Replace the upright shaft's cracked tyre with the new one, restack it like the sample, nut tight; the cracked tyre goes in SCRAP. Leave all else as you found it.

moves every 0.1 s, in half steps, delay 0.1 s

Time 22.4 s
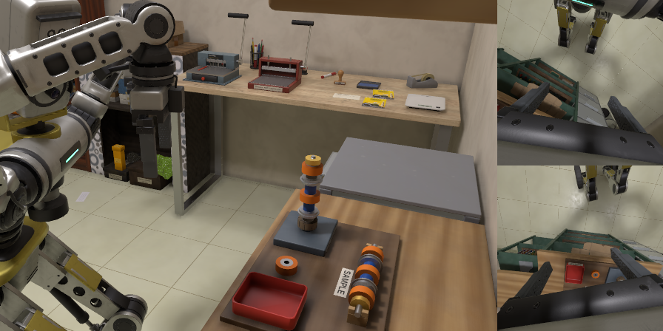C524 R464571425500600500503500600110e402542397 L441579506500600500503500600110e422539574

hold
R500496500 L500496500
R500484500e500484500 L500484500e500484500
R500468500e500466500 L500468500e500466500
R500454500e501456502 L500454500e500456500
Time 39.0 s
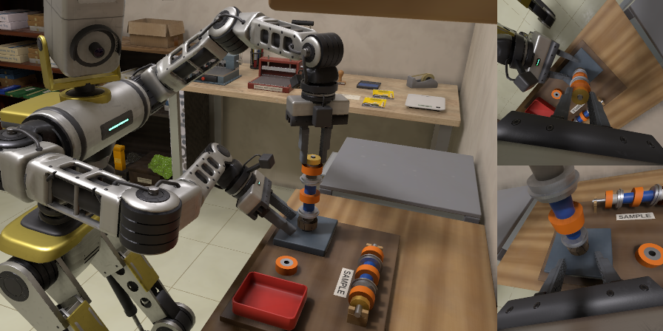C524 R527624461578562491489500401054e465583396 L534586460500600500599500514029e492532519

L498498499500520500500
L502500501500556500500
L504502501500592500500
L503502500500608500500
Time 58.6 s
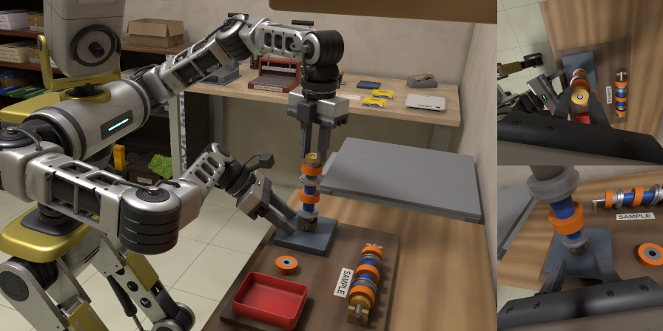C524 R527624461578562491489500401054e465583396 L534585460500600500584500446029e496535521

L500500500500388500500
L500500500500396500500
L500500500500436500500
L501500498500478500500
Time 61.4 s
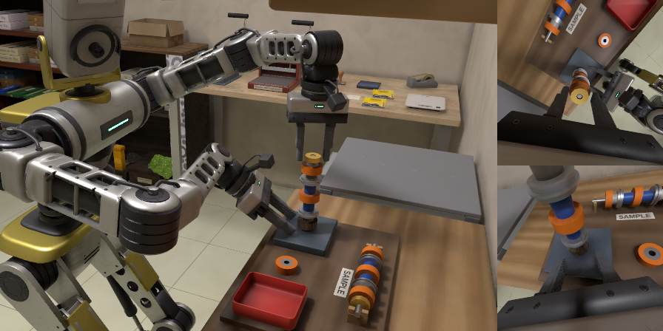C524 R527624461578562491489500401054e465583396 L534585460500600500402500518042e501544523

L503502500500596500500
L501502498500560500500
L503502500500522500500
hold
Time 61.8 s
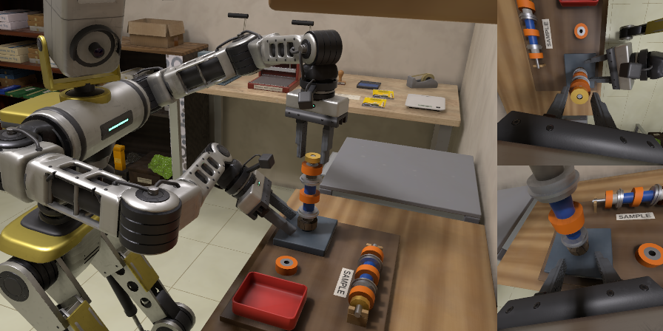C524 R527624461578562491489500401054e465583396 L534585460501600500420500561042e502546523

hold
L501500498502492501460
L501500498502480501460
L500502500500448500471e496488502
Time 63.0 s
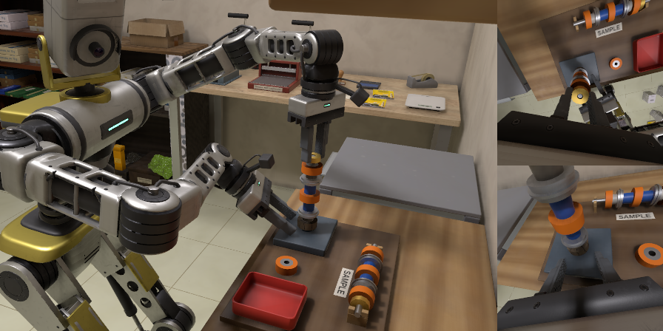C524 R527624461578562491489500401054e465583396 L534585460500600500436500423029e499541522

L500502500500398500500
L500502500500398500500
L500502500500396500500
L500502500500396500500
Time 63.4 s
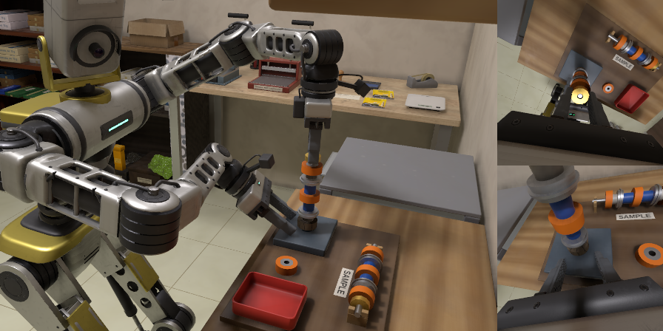C524 R527624461578562491489500401054e465583396 L534585460500600500508500400029e498539522

L500502500500396500500
L500502500498396499500e489482498
L500502500498398499500
L500502500500398500500
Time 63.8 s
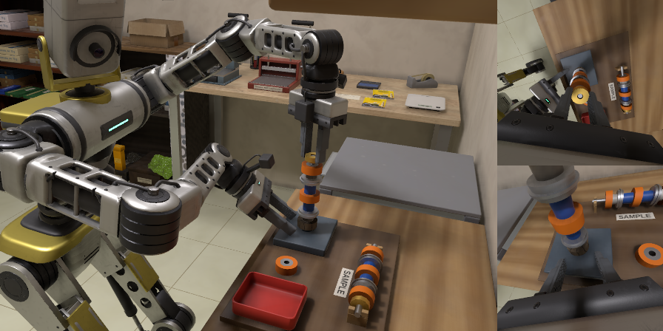C524 R527624461578562491489500401054e465583396 L534585460500600500576500435029e496536521

L500500500500396500500
L503500500500396500500
L502500501500404500500
L500496500500440500500
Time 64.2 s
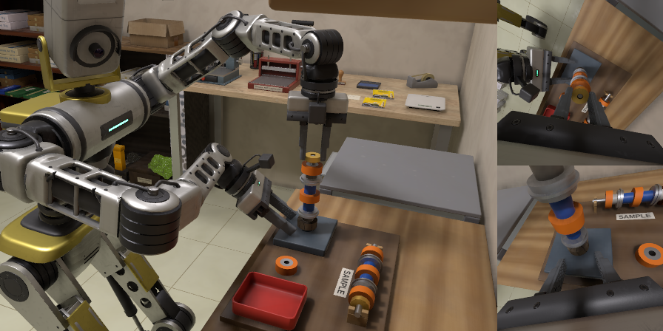C524 R527624461578562491489500401054e465583396 L534585460500600500600500504029e494533520

L500492500
hold
L503498500499500502500
hold
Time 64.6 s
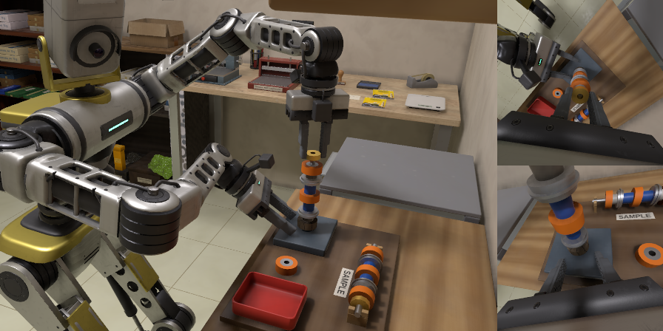C524 R527624461578562491489500401054e465583396 L534584460500600500599500514029e493533520

L503500500500500500500
L501500498
L501488498
R497518497 L505476504
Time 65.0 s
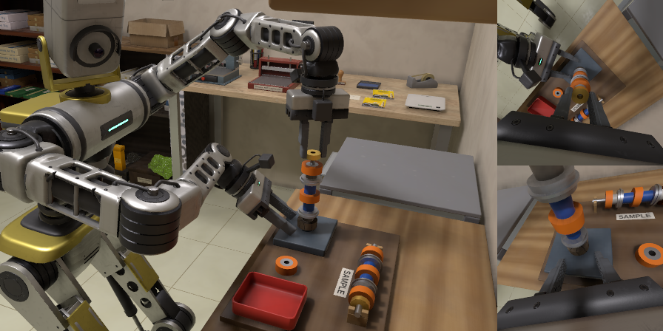C524 R527624461578562491489500401054e465583396 L534582460500600500599500514029e493533519

R497508497 L513472525
R496490499 L524474549
R489460501 L532484570
R480430501 L534494580
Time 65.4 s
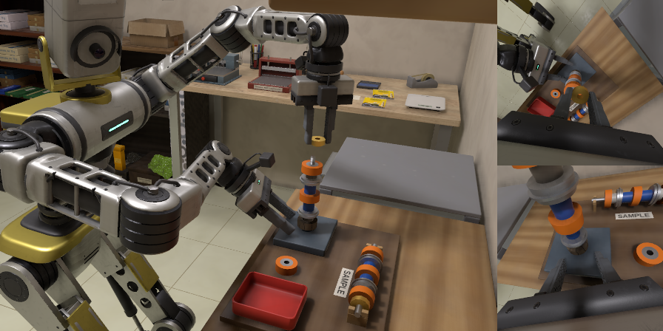C524 R526620461576564491489500401054e465581396 L538577470500600500599500514029e493531526

R480412501e500446497 L536500581e505494555
R487402502 L536502581
R490396502 L534502577
R496402502 L531502569
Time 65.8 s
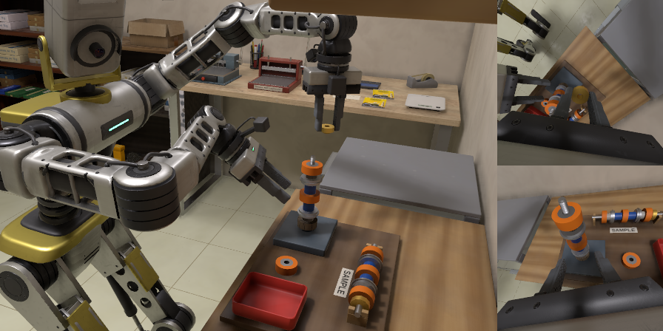C524 R522599461576564491489500401054e465569396 L546577487500600500599500514029e495531537

R520420499 L522502548
R544446495 L513502527
R558480494 L505500512
R558506494 L502500504
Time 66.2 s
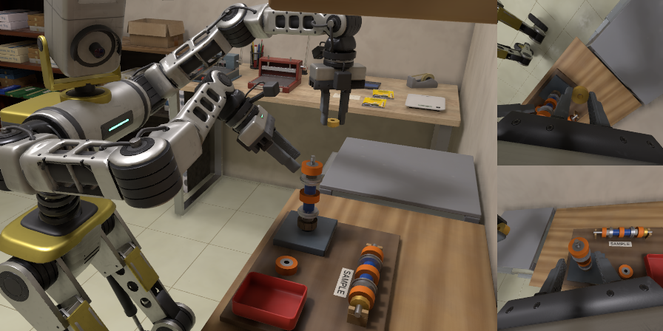C524 R530587461576564491489500401054e465564398 L549578494500600500599500514029e495531542

R542514494
R524508497
hold
hold
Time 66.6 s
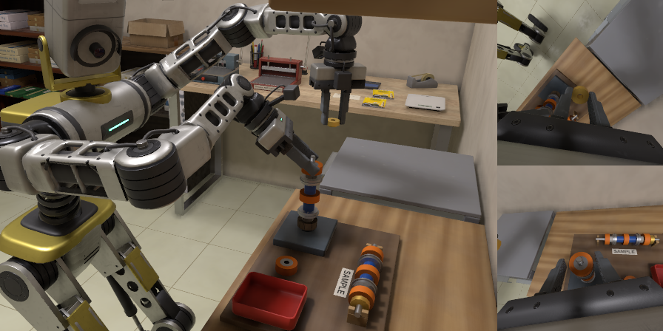C524 R536589460576564491489500401054e466565399 L549578495500600500599500514029e495531542

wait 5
L498498499
hold
hold
hold
R501500498500500500460
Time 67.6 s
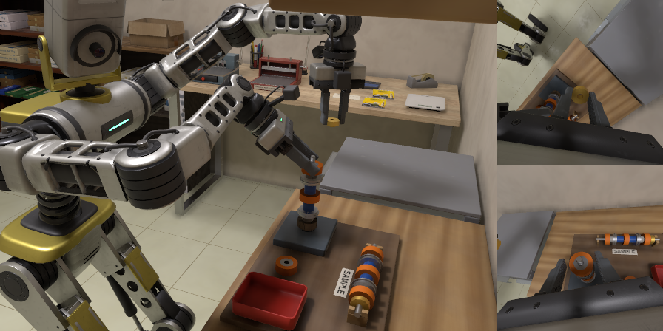C524 R536589460576564491489500401054e466565399 L549578494500600500599500514029e495531542

R501500498500500500460
R500500500500500500460
R499500502500500500490
R499494502500500500490
R499484502500500500490
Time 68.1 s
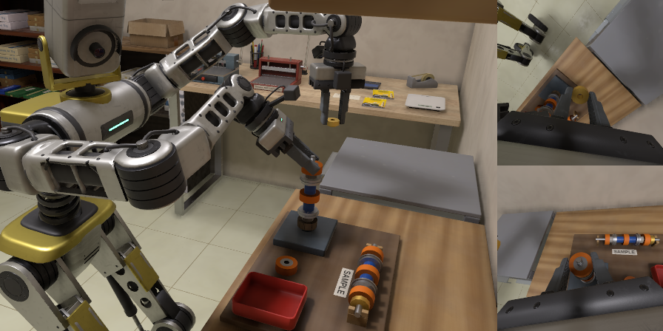C524 R536589460576564491489500401040e466565399 L549578494500600500599500514029e495531542

R499462502
R499440502
R501442480
R504466443
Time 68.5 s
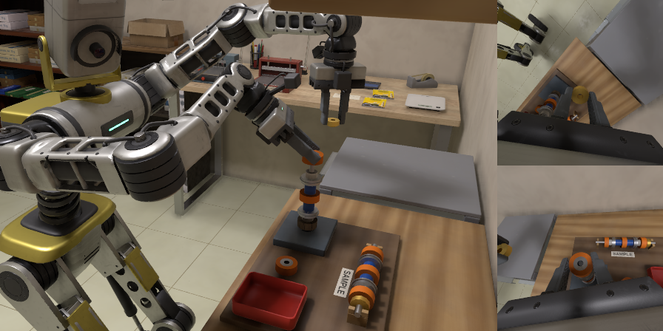C524 R536579460576564491489500401040e465560399 L549578494500600500599500514029e495531542

R506498413500500500500
R507528406e458522429
R505550412
R504564419
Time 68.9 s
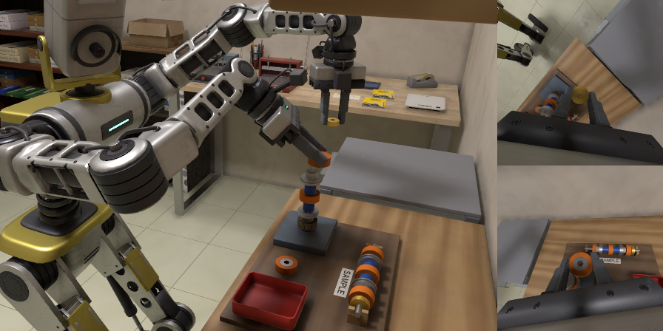C524 R537581442576564492489500401040e457564386 L549578494500600500599500514029e495531542

R503576429
R504584437
R504588443
R503588447
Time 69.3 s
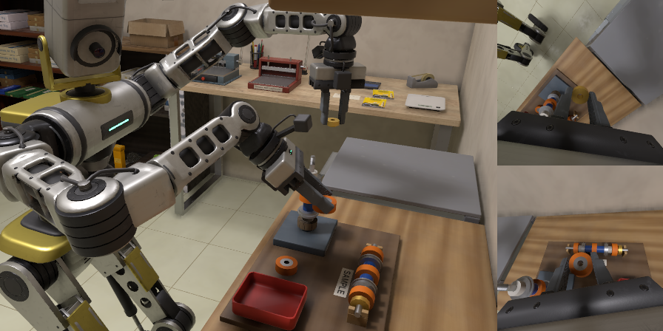C524 R538598427576564491489500401040e449575376 L549578494500600500599500514029e495531542

R503590450
R504592453e472536481
R501584462
R501566477
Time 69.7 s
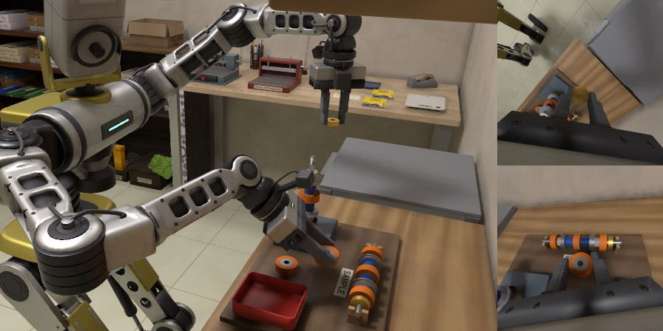C524 R539618416576564491489500401040e443584372 L549578494500600500599500514029e495532542

R499546492
R500530497
R500514500
R500504500
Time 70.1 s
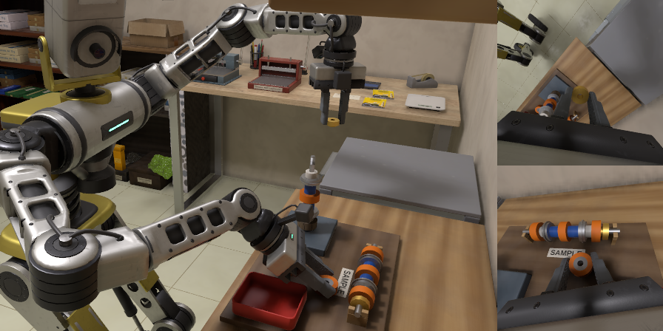C524 R539627414576564491489500401040e442588372 L549578494500600500599500514029e495532542

hold
hold
R500500500500500500514
hold
hold
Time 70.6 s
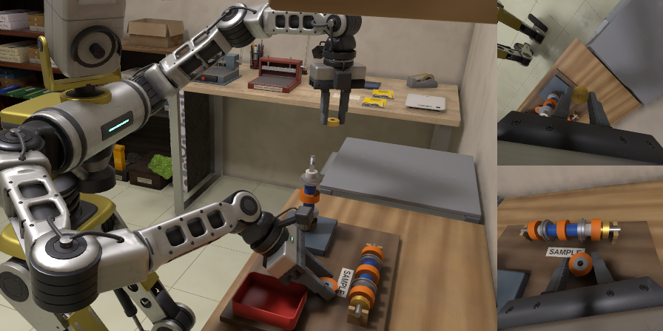C524 R539627414576564491489500401054e442588372 L549578494500600500599500514029e495532542

hold
R497492500
R492480501
R485460511
R478440526
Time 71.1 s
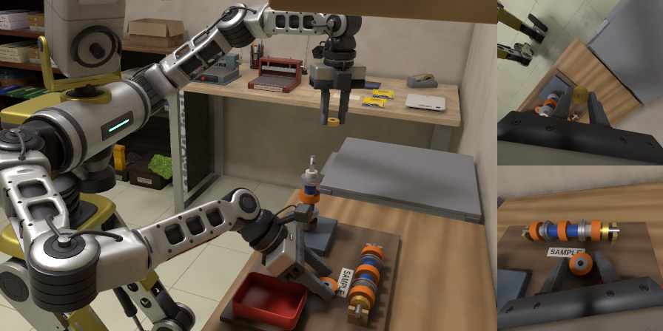C524 R538624414576564491489500401054e442586372 L549578494500600500599500514029e495532542

R475426544
R476424561e527462515
R478428571e536456523
R477430575e542460531
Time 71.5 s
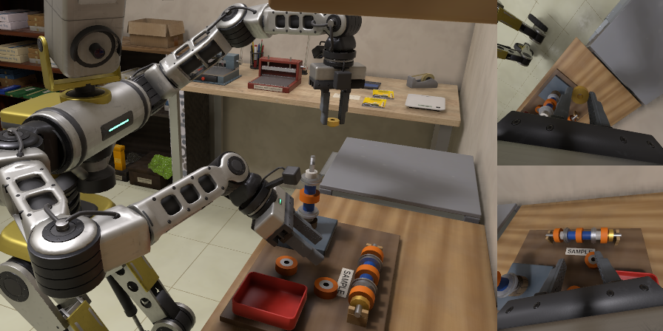C524 R533609425576564492489500401054e447578374 L549577494500600500599500514029e495531542

R475436578
R475442581
R474450586
R473456590
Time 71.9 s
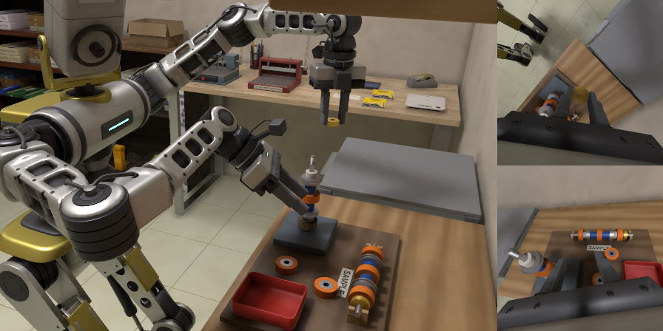C524 R527595442576564491489500401054e457571384 L549578494500600500599500514029e495531542

R485468585
R514484573
R539500547
R554514517
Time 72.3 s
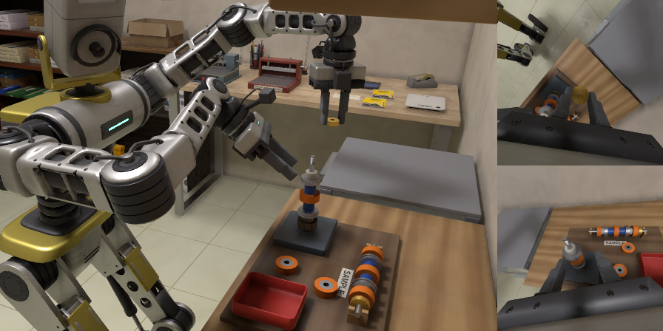C524 R527589460576564491489500401054e465567397 L549578494500600500599500514029e495531542

R548516499
R531510495
R515504497
hold
